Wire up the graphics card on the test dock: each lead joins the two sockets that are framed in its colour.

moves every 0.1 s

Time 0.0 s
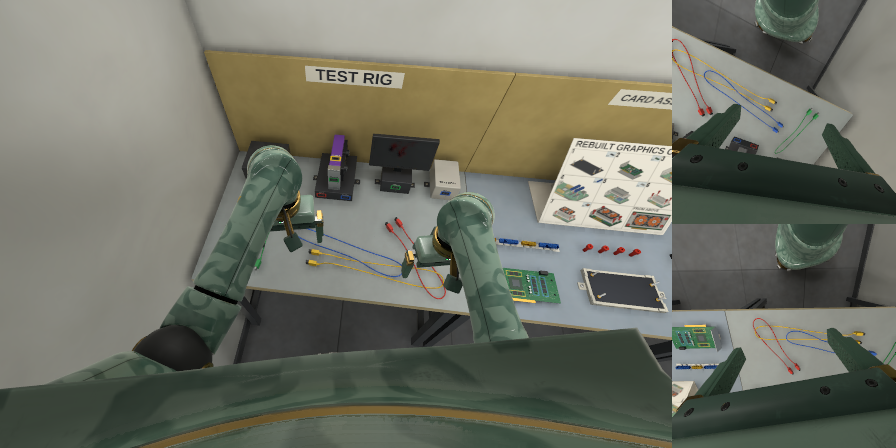C558 R554666320500600500400500491110e562615248 L478651332500600501400500491110e451606265 E495559

hold
Le495500502
Le488499505
Le485498506
hold
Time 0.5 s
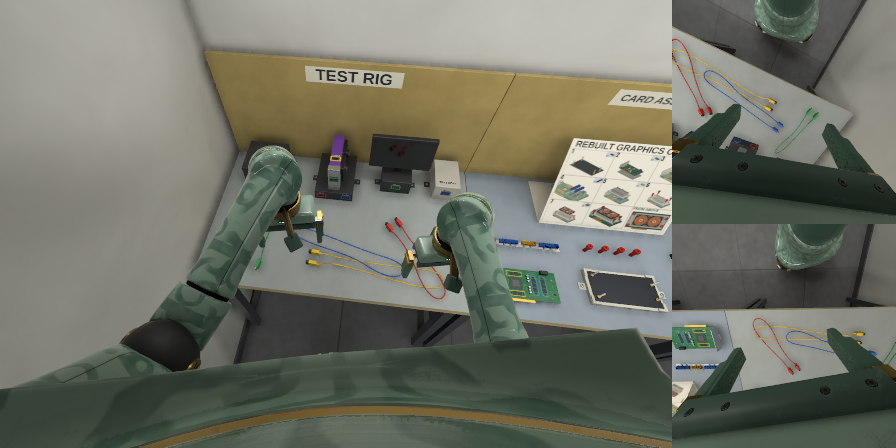C558 R554666320500600500400500491110e562615248 L478651332500600501400500492110e447606266 E495559

hold
L500499499
hold
hold
hold
B502501499
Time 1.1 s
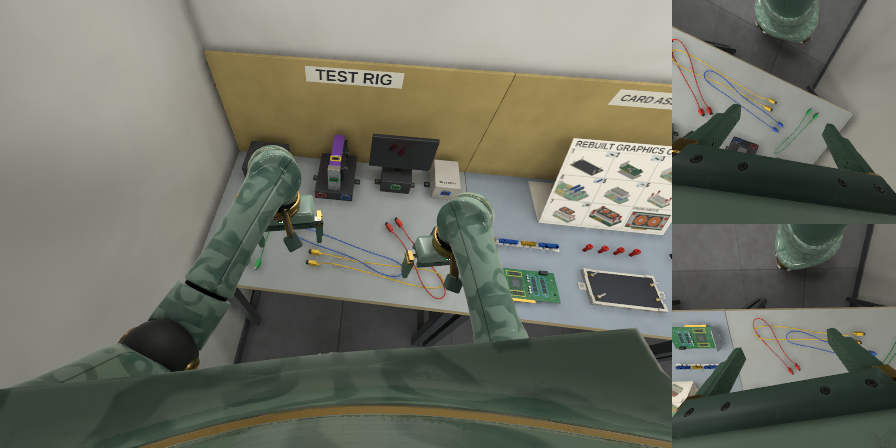C558 R554666320500600500400500491110e562615248 L478651332500600501400500492110e447606267 E495559

B505504496
B510507492
B515511488
B519514485
B523516481
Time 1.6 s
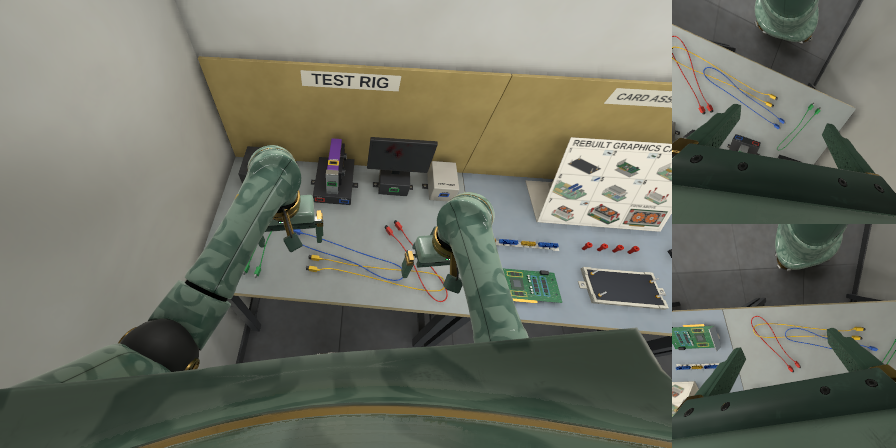C558 R554666320500600500400500491110e561615248 L478651332500600501400500492110e446606267 E495559

B525518479
B527519478
B529520477
B530521476
B530521476
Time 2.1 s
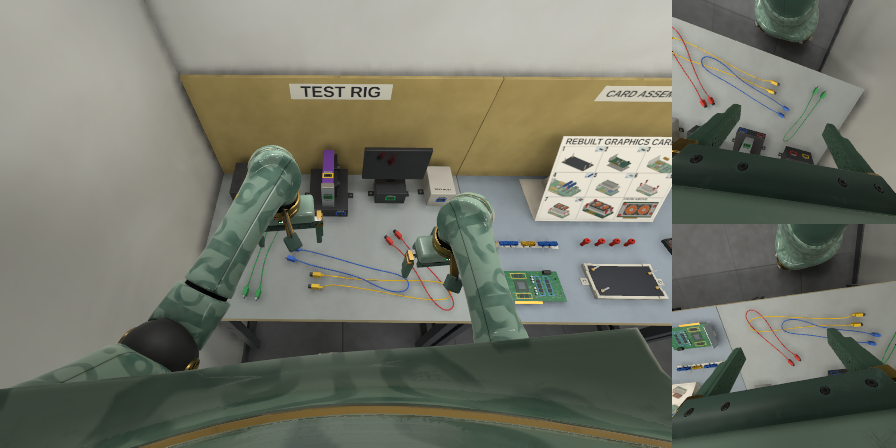C558 R554666320500600500400500491110e562615248 L478651332500600501400500492110e447606267 E495559

B529520477
B527519478
B525518480
B521515483
B518512486
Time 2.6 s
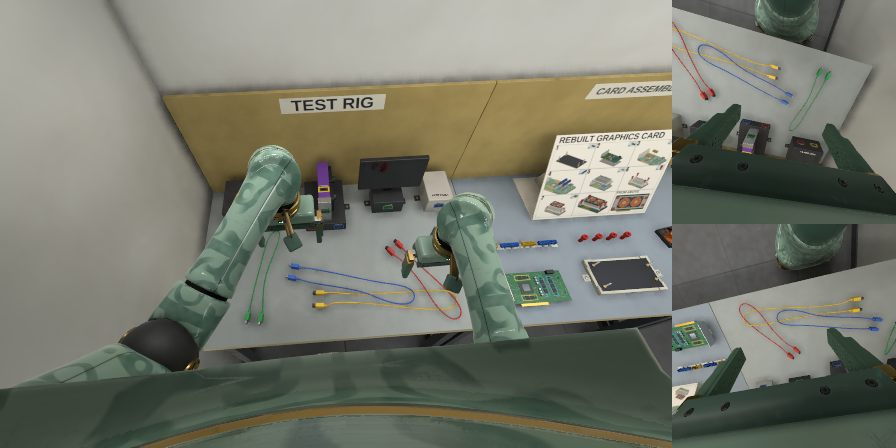C558 R554666320500600500400500491110e562615248 L478651332500600501400500492110e447606266 E495559

B514510489
B509507493
B503503497
hold
hold
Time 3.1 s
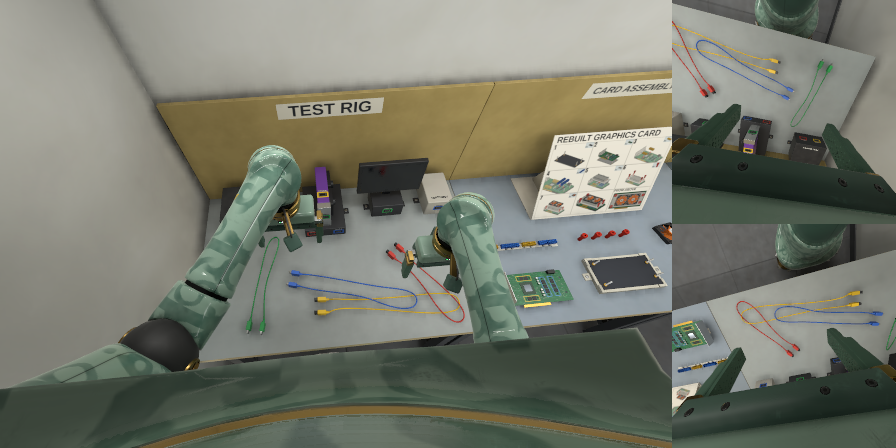C558 R554666320500600500400500491110e562615248 L478651332500600501400500492110e447606266 E495559

hold
hold
hold
hold
hold
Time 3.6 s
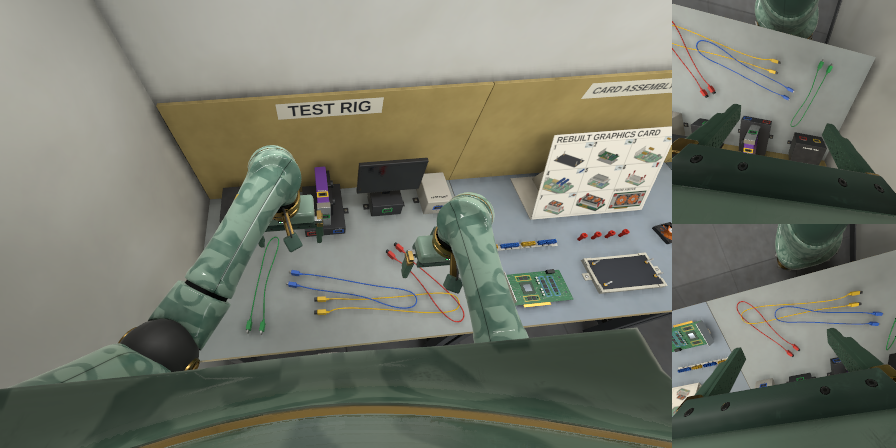C558 R554666320500600500400500491110e562615247 L478651332500600501400500492110e447606266 E495559

hold
hold
R505492506 L492492507
R510483513 L482484515
R515474519 L474476522
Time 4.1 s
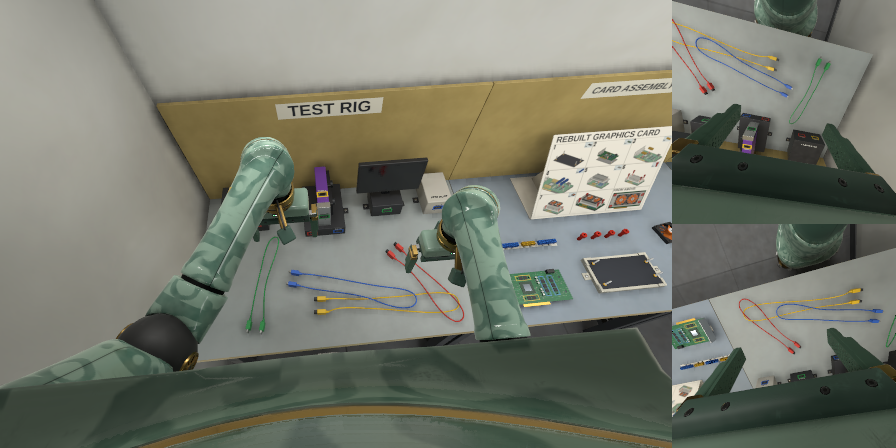C558 R556662323500600501400500491110e561614251 L474648335500600501400500492110e446605269 E495559

R518468523 L469471526
R521464526 L468470527
R522463527 L471473524
R521466524 L477478519
R518470521 L482483514
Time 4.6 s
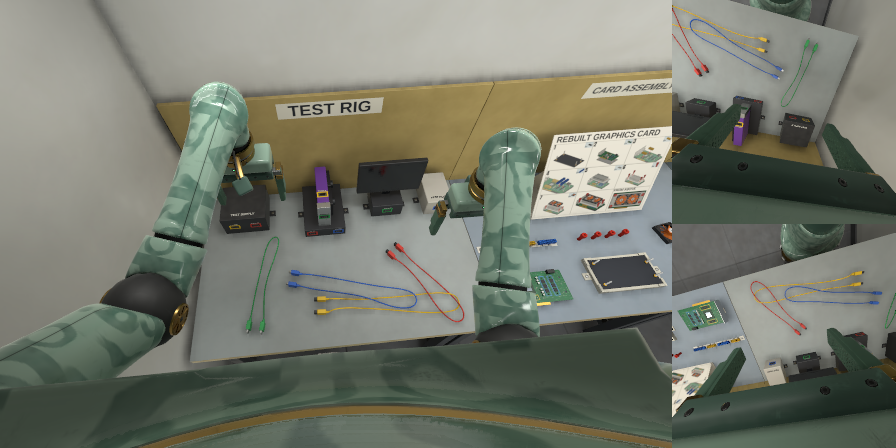C558 R567643336499600500400499491110e556610268 L459633348500600500400500492110e443598280 E495559

R514477516 L490491507
R510483511
R505490505
hold
hold
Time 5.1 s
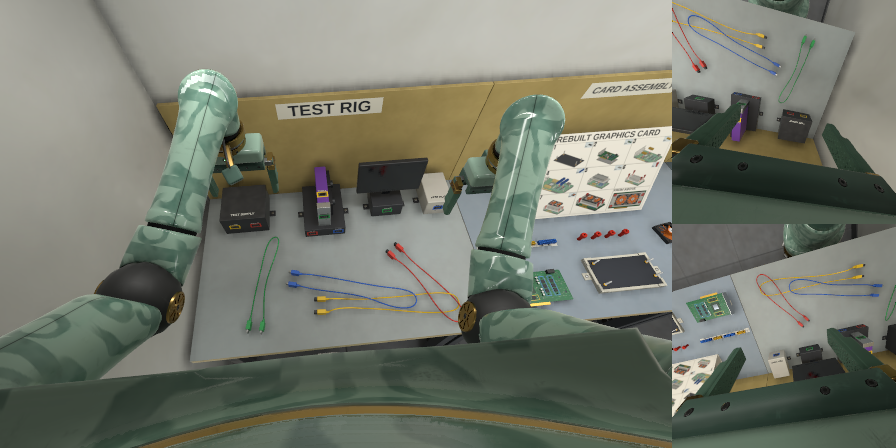C558 R572636342500600500400500491110e554606276 L456631350500600501400500492110e442596281 E495559

R500500500
hold
R500501500 L500501499
R500504499e503505499 L500504499e498505500
R500508499e502510499 L500508500e498509501
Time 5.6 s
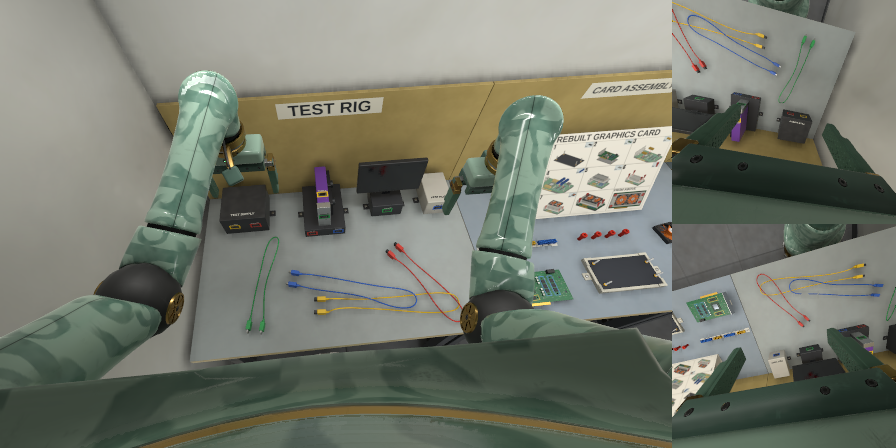C558 R572636342500600500400500491110e555607276 L456631350500600501400500492110e441597281 E495559

R501511499e500512500 L500511500e500512501
R500513500e499514501 L501514500e500514500
R500517500e499517501 L500517500e500518500
R500520500e500520500 L500519499e500521500
R500522500e502522499 L500522499e500521500
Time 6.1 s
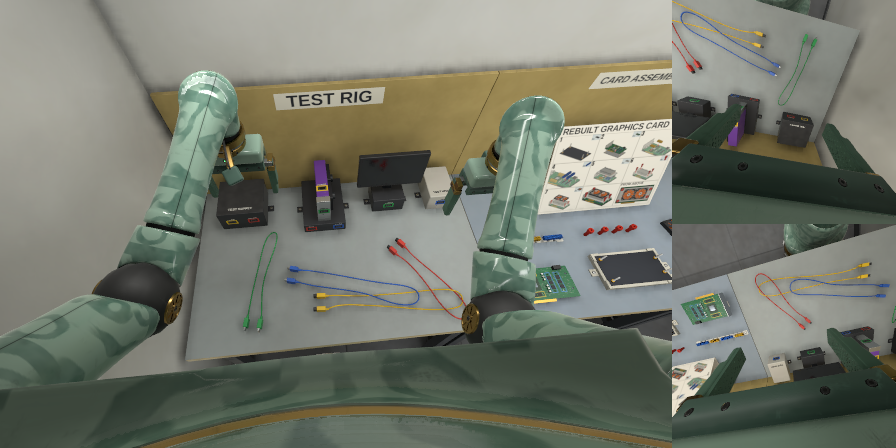C558 R572636342500600500400500491110e555607276 L456631350500600501400500492110e441596281 E495559

R500525499e505522498 L500525500e498521499
R500524499e505522497 L500524500e498521499
R500521500e501521500 L500521499e500521500
R500520500e499521500 L500520499e500521500
R500520500e499520500 L500520500e500521500
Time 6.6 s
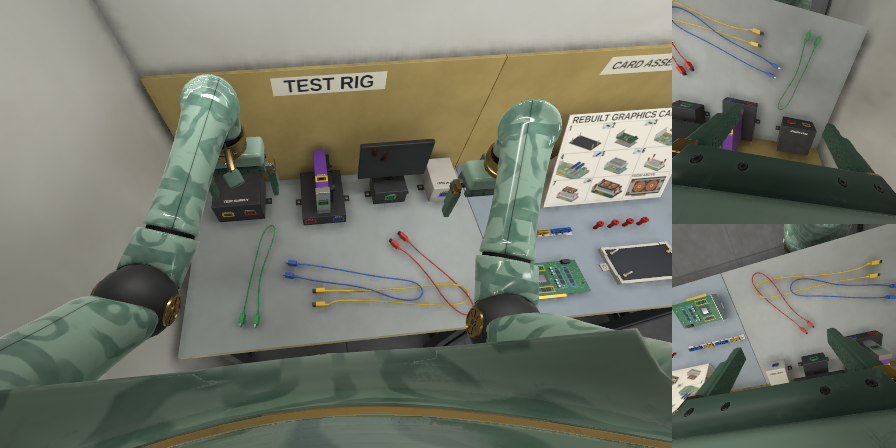C558 R572637342500600500400500491110e556607275 L456633350500600501400500492110e441597281 E495559

R500520499e500521500 L500520500e500521500
R500520499e500521500 L500520500e500521500
R500521500e500521500 L500521499e500521500
R500520500e499520501 L500520499e500521500
R500520500e500520500 L500520500e500520500
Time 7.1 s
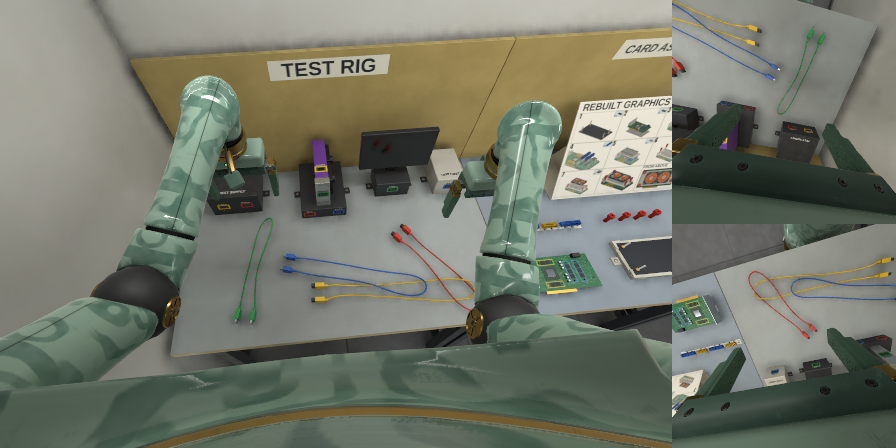C558 R572638341500600500400500491110e556607275 L456633349500600501400500492110e441597281 E495559

R500520499e500521500 L500520500e500520500
R500519499e499520500 L500519500e501520500
R500518500e499520501 L500518499e501520500
R500518500e499520501 L500518499e500521500
R500520500e500521500 L500521500e500521500
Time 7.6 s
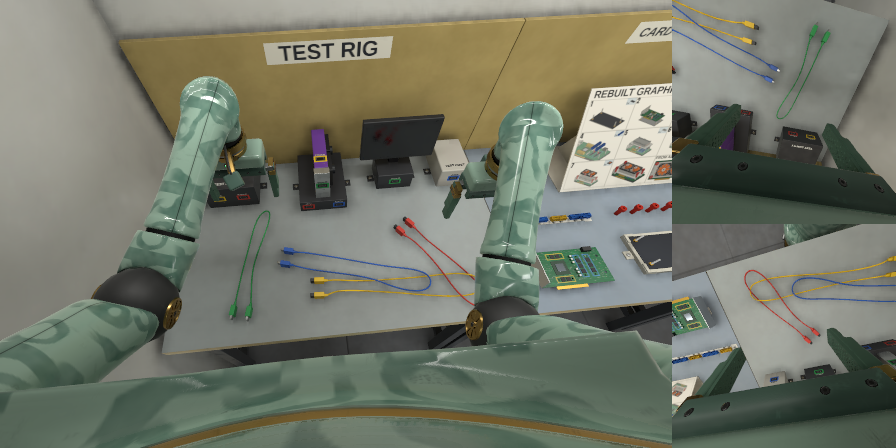C558 R572637341500600500400500491110e556607274 L456633349500600501400500492110e441597280 E495559

R500521500e499521500 L500521500e500521500
R500520499e498521501 L500520500e501521500
R500519499e498521501 L500519500e501521501
R500519500e498520501 L500518499e501521501
R500521500e500521500 L500521499e500522500
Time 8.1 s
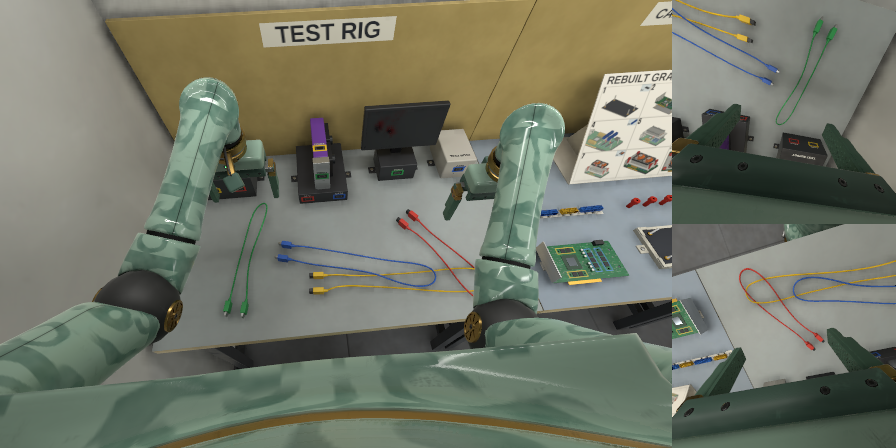C558 R572638340500600500400500491110e556608273 L456633348500600501400500492110e441598279 E495559

R499520499e499521501 L500521500e500522500
R500519499e497521501 L500519500e501521501
R500520500e499521501 L500520500e501522501
R500520500e498521502 L500520499e501522501
R500520500e498521501 L500520499e501523501
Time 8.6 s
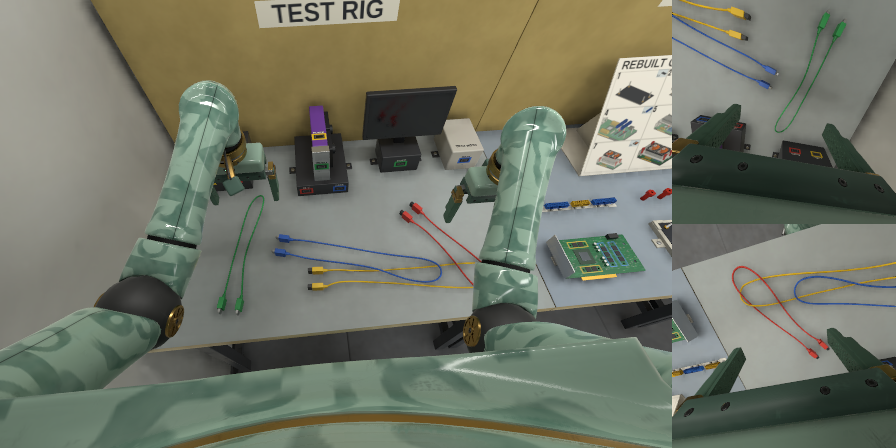C558 R572638338500600500400500491110e555608272 L457633346500600501400500492110e442599278 E495559

R500520500e499521501 L500520500e501522501
R500521499e499521501 L500521500e501522501
R500520499e498521501 L500520500e501522501
R500519500e498521502 L500519499e501522501
R500520500e498521502 L500520499e501523501
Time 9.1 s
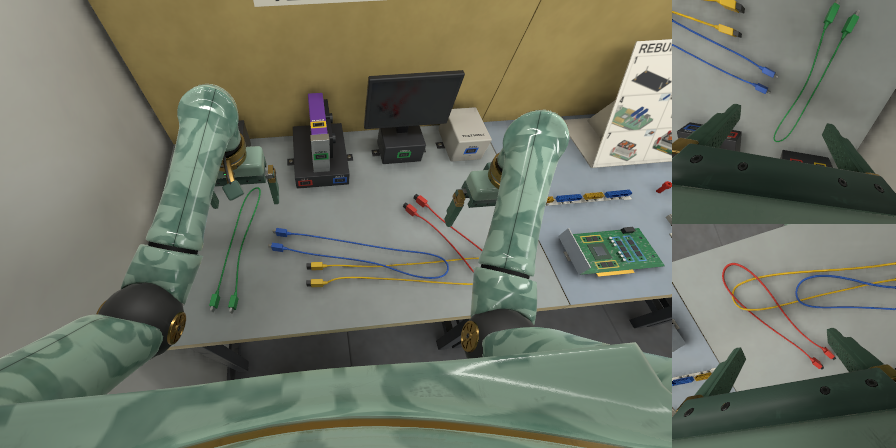C558 R572638336500600500400500491110e554608270 L457633344500600501400500492110e442600276 E495559

R500520500e498521501 L500520500e501522501
R500520499e498521501 L500520500e502522501
R500519499e496521502 L500519500e503522501
R500519500e497521502 L500519499e502523501
R500519500e496521502 L500519499e502523501
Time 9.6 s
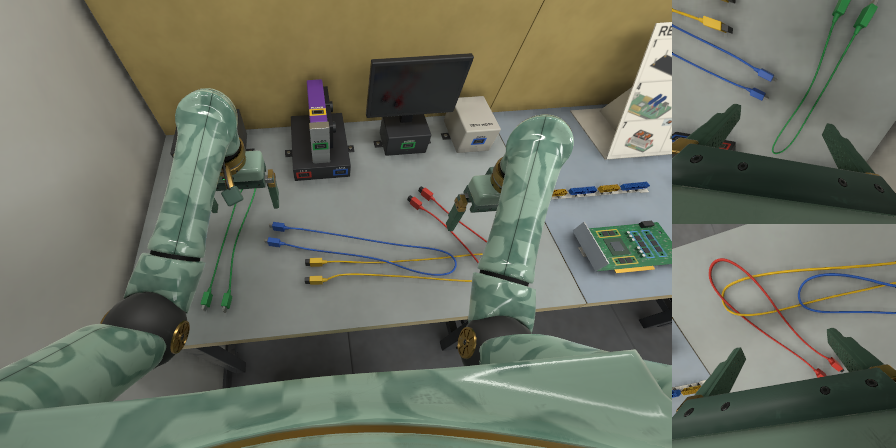C558 R573637333500600500400500491110e553609268 L457633341500600501400500492110e443601273 E495559

R500519499e494521503 L500519500e503523501
R500517499e491520505 L500517500e506522502
R500514500e487518507 L501514500e509522502
R500511500e490513505 L500510499e507517501
R499507500e495508502 L500507499e503510500
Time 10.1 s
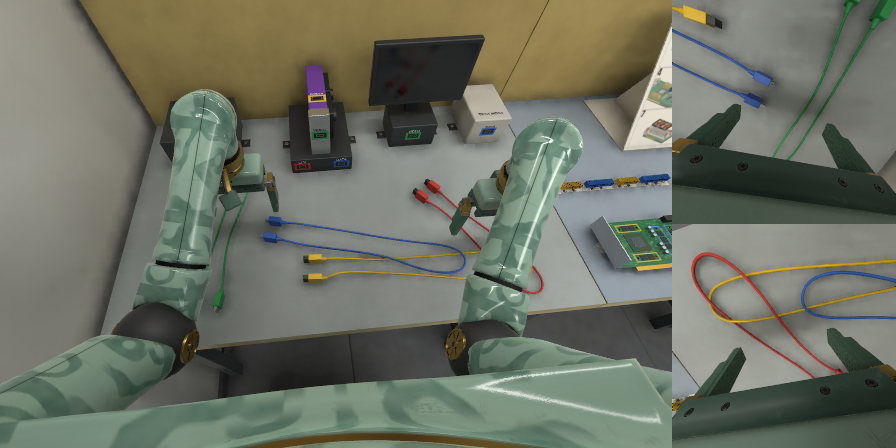C558 R573635330500600500400500491110e548608267 L457631338500600501400500491110e447602270 E495559

R500503499e500504500 L500504499e500505500
Re501502500 L500502499
hold
hold
hold
R498497504506496501500
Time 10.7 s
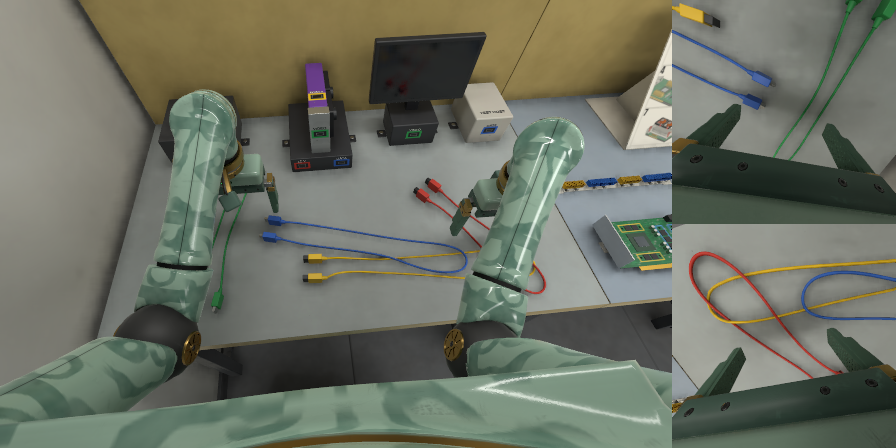C558 R573635329500600500400500491110e548608267 L457631337500600501400500491110e447602270 E495559

R496492508513492502500
R495489511518487504500
R493487514522481505500
R491486515524477505500
R489485515524474505460
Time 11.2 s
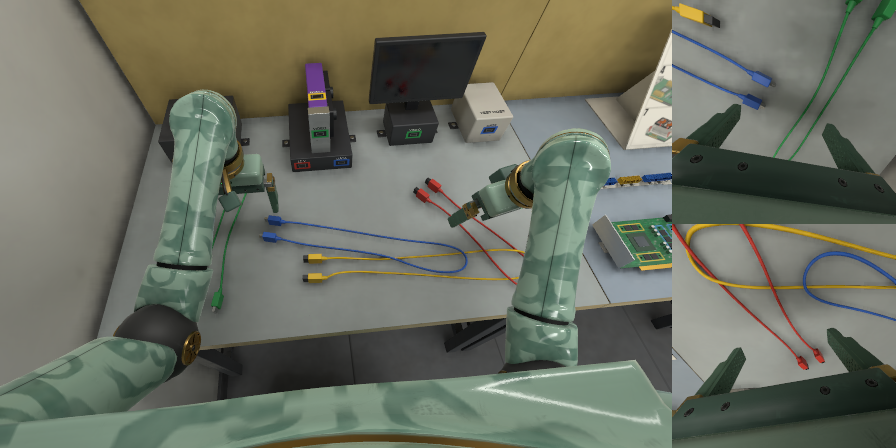C558 R570629336489594533407501463110e566613255 L457631337500600501400500491110e447602270 E495559

R489485515521471504460e526500487
R488486516517468502460e521497498
R486488517510467499460e521493515
R484490520503469496460e519488532
R482495526491484493464e508483550
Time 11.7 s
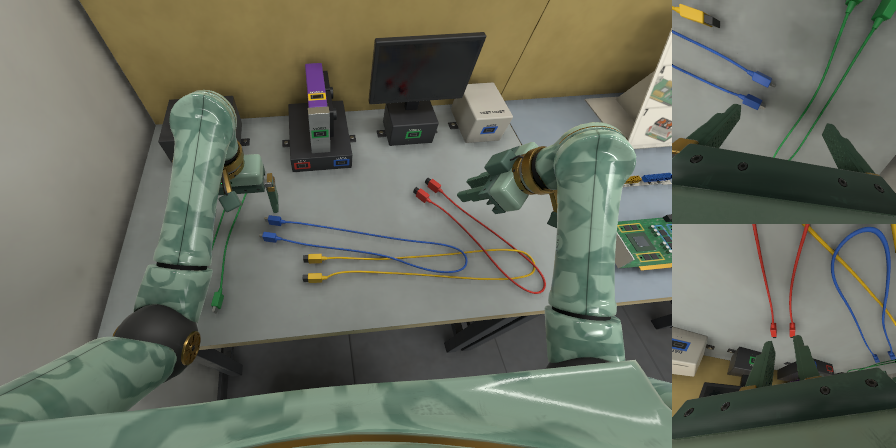C558 R562623345465585540442514420026e579610259 L457631338500600501400500491110e447602271 E495559

R481500530482502492500e494479558
R484504528484515495500
R488507522491520498500
R491512516496517500500
R492517512499511501500
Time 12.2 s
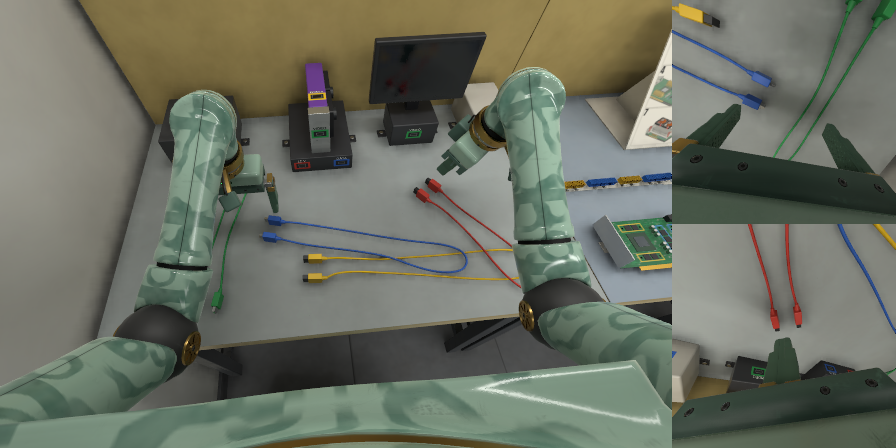C558 R555625358476594524430501429000e573603279 L457631337500600501400500491110e447602270 E495559

R495519507
R498517503501502500500
R500510501
hold
hold
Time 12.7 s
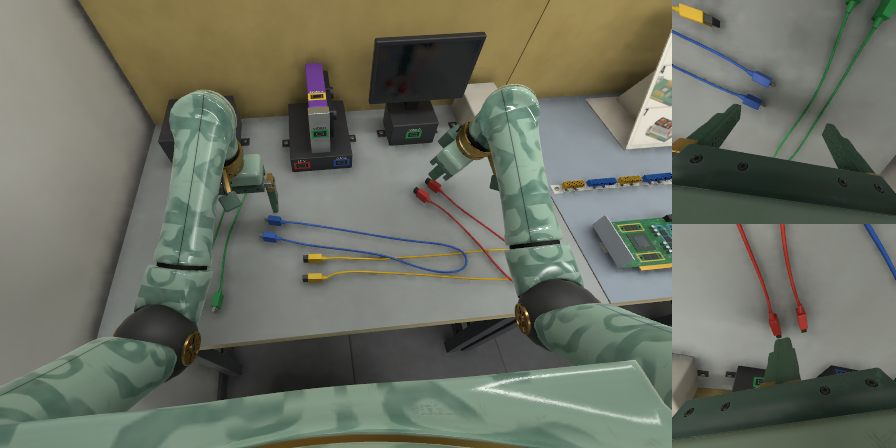C558 R553633361478594526425500434000e572603278 L457631337500600501400500491110e447602270 E495559

hold
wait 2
Re517496501
Re535490503
Re541485505
Re540482506
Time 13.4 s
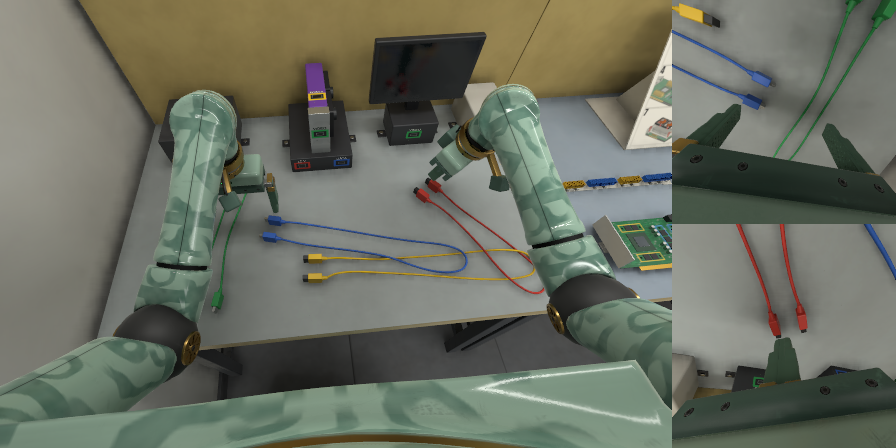C558 R553633361478594526425500434000e584600279 L457631337500600501400500491110e447602270 E495559

R500499500e537478508
Re534475509
Re531474509
Re527473510
Re524471510
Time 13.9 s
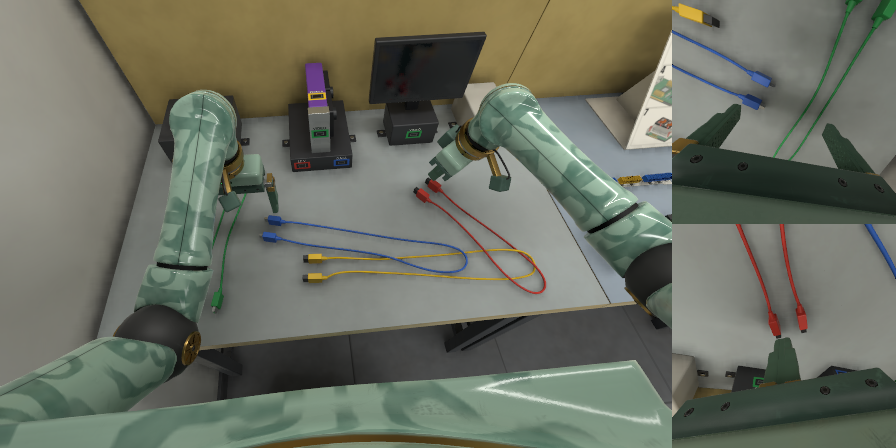C558 R553633361478594526425500434000e601587284 L457631337500600501400500492110e447602270 E495559

Re520471510
Re516472510
Re513472511
Re511472511
Re508473511
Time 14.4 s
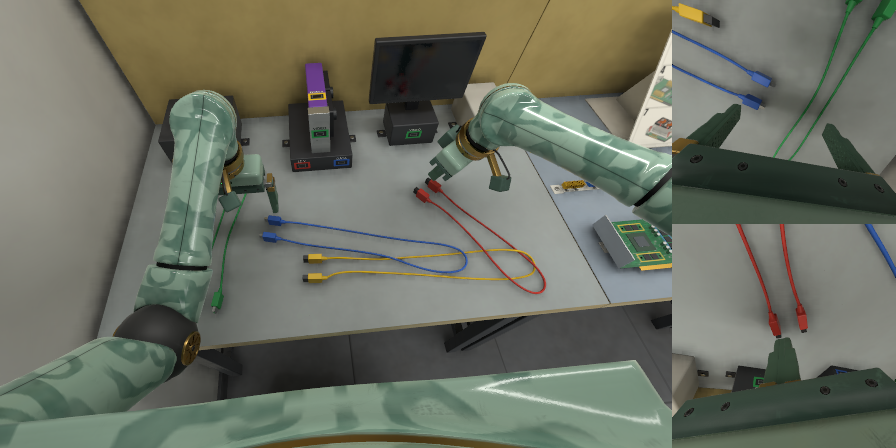C558 R553633361478594526425500434000e609571290 L457631337500600501400500492110e447602270 E495559

Re506475509
hold
R500499499
hold
hold
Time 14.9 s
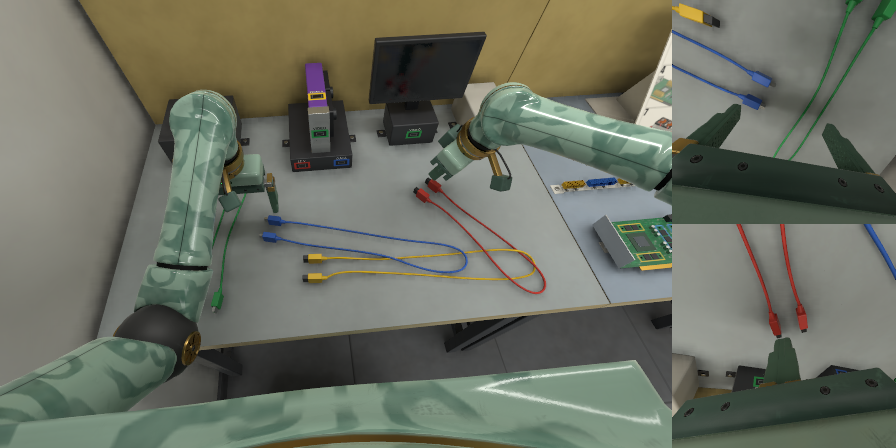C558 R553633361478594526425500434000e611565293 L457631337500600501400500491110e447602270 E495559

R501508497
R502515494500499500500
R501516495
R501512499
R503505503
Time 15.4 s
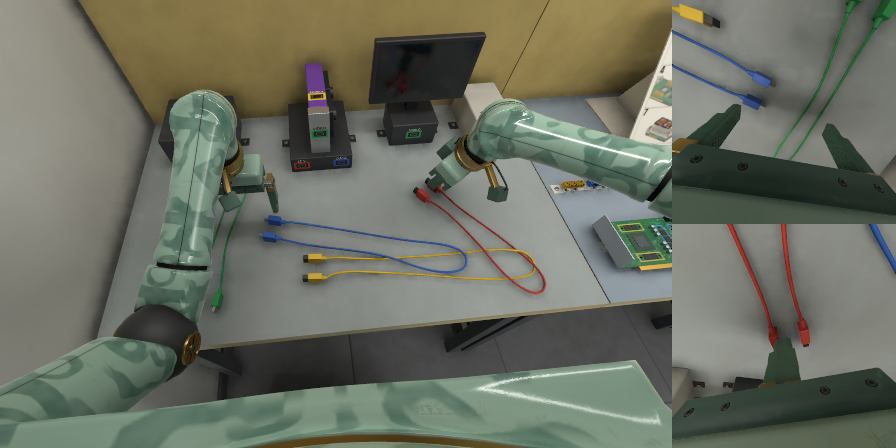C558 R554639360477594526425500433000e611567292 L457631338500600501400500491110e447602271 E495559

R508502507
R512503511
R512505511500500500540
R506506506500500500540
R501504501500500500540
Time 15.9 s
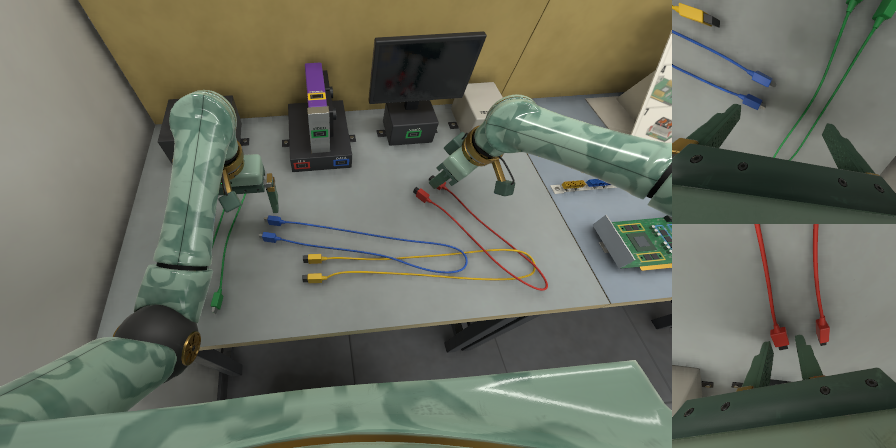C558 R558640363477594525426500433040e610567292 L457631337500600500400500492110e447602270 E495559

R500499500500500500511
R501499499
R502504498
R503508497
R503509497
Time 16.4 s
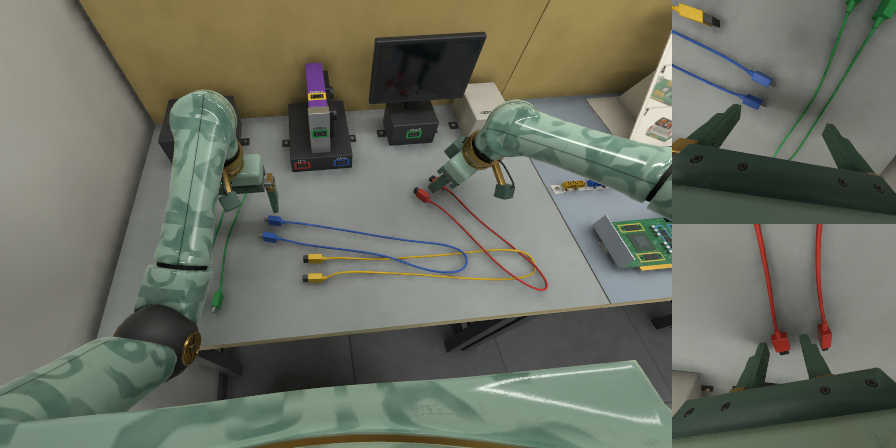C558 R559642363477594525425500433042e610568291 L457631337500600501400500491110e447602270 E495559

R502508497
R501505498
R500502499
hold
hold
R500502500500500500460
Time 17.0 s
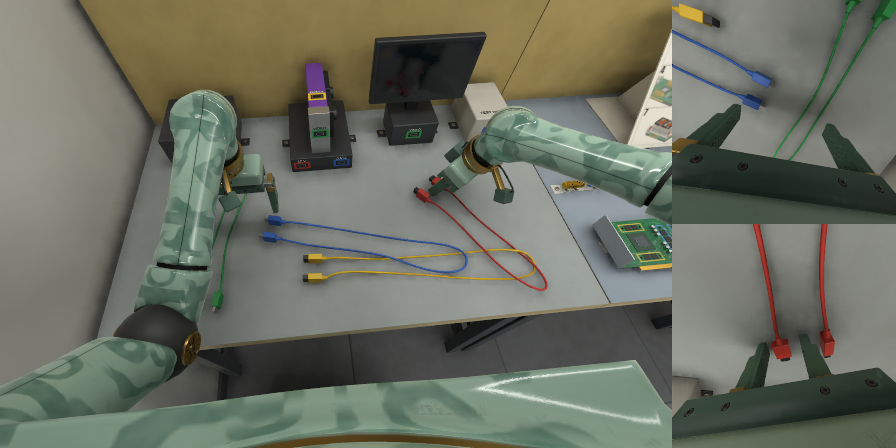C558 R559644362477594526426500433042e610569291 L457631337500600501400500491110e447602270 E495559

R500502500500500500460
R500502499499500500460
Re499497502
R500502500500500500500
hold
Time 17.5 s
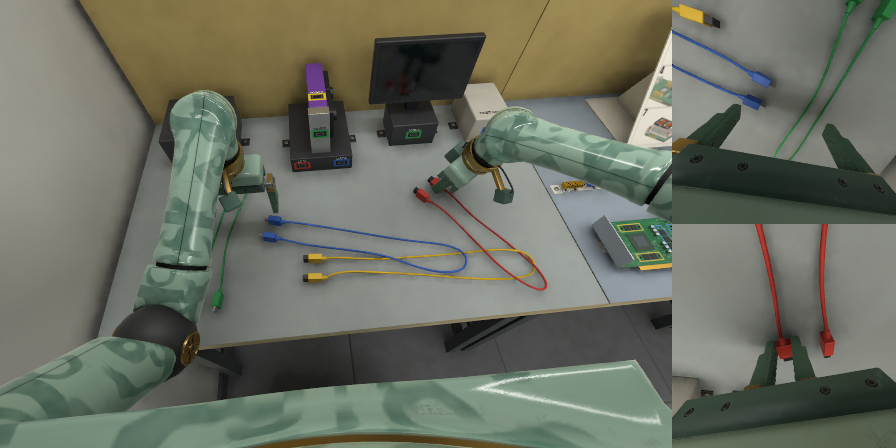C558 R559644363477594526426500433020e610568291 L457631338500600501400500491110e447602271 E495559

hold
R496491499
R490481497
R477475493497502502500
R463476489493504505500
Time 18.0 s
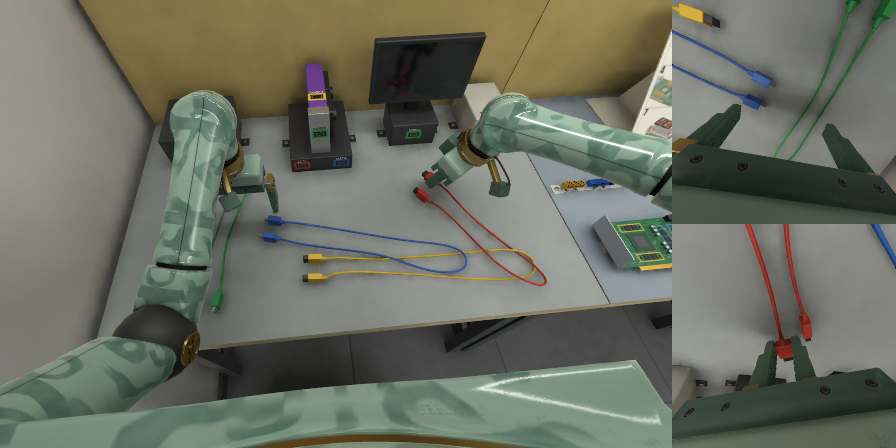C558 R554637361476594524425498434021e610566292 L457631337500600501400500491110e447602270 E495559

R451481485490507507500
R444487483488510506500
R442492482487512503500
R443495482489513499500
R443499483494515495500
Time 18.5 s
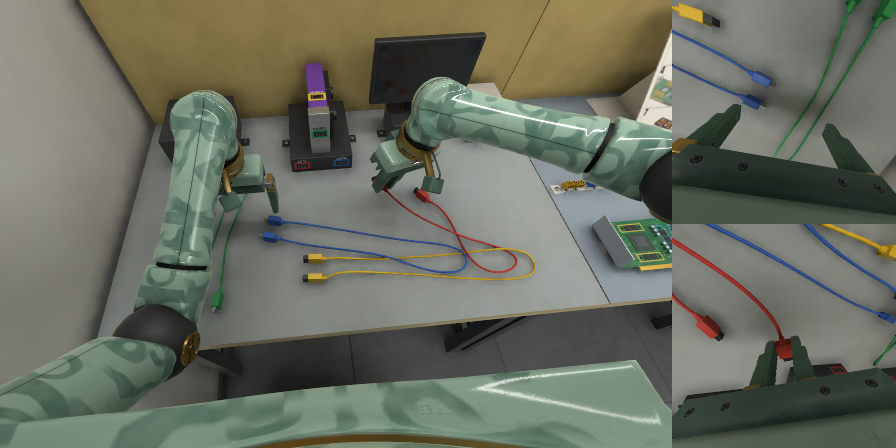C558 R521631351474596509413481455020e596566302 L457631337500600501400500491110e447602270 E495559

R444501486499517492500
R443502490504518491500
R443503495509518492500e440498515
R446506502512516494500
R453508509512513496500
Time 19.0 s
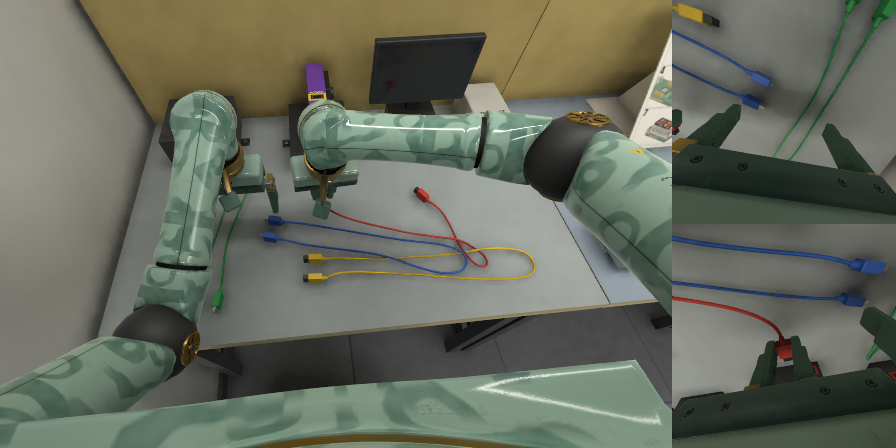C558 R494633348492597524402497481020e566566311 L457631338500600501400500491110e447602270 E495559

R463511515509509498500
R475512519506505500500
R486511518
R492510515
R496506509
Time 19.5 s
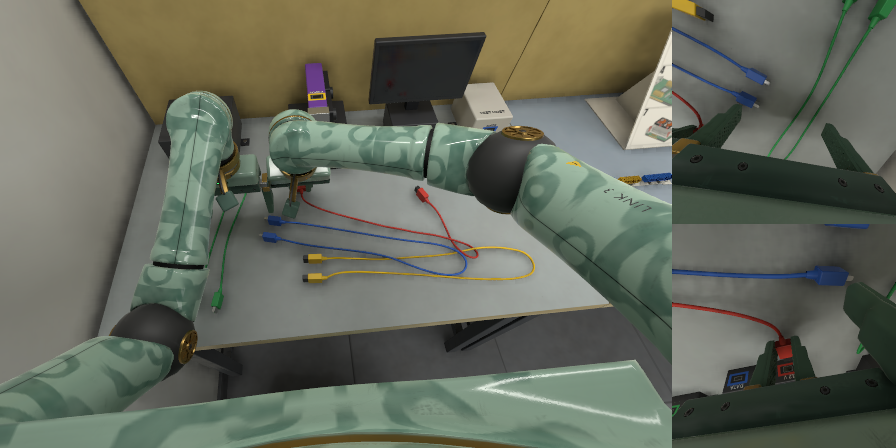C558 R482638357493594534401497487020e550569309 L455631338499600500401499489108e446602271 E495559

R497503503500504497500
hold
hold
R500500508500506496500
R501499514500507496500
R500499515
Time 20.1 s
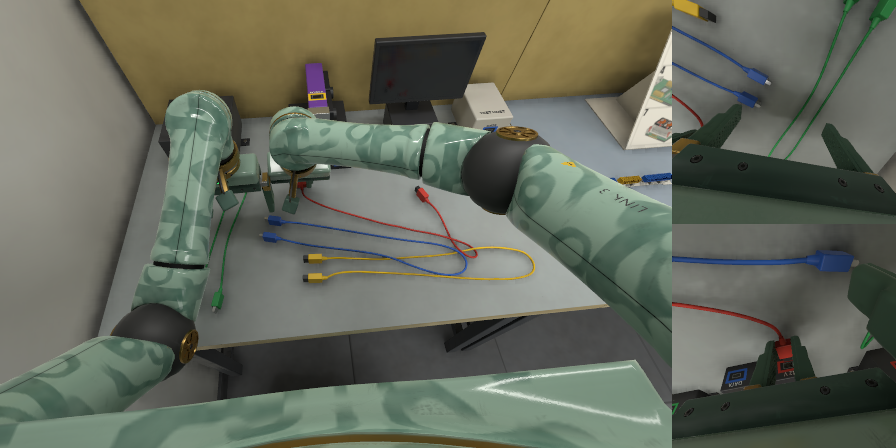C558 R482638361494593535401497489020e548569309 L456631338501600500401501489109e447602271 E495559

R499501513499505496500
R500502509
R501503506
R501503505
R500502503501500501500
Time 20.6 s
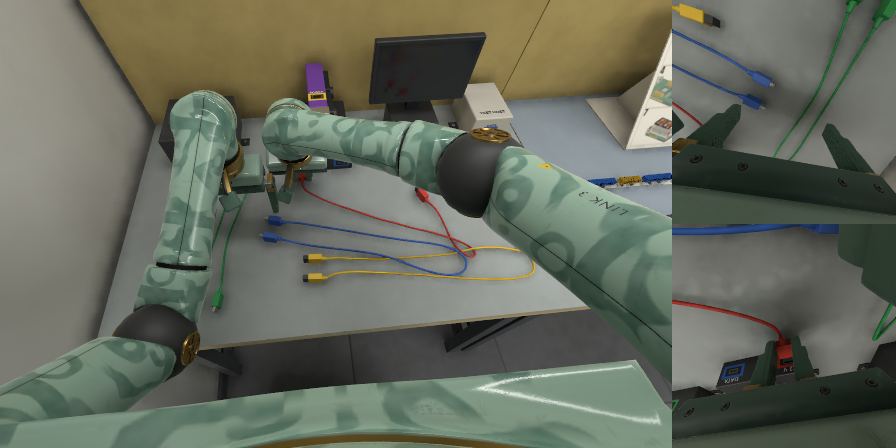C558 R482640366499594535400501493020e540568307 L457631337500600501400500491110e447602270 E495559

R500501503
R501501503
R500501503
R500501504
R500501506501500500500
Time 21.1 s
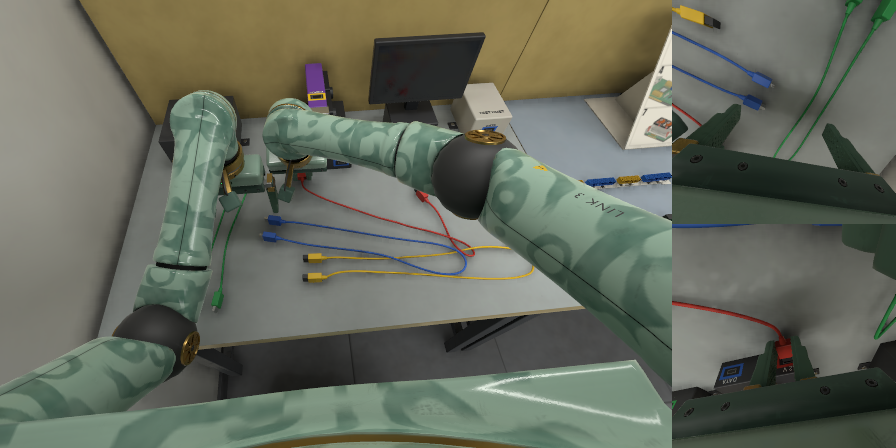C558 R482640367498594535400500493020e539569307 L457631338500600501400500491110e447602271 E495559

R500500508
R500500510502500500500
R500500509502500500500
R499500511503500500500
R499500513
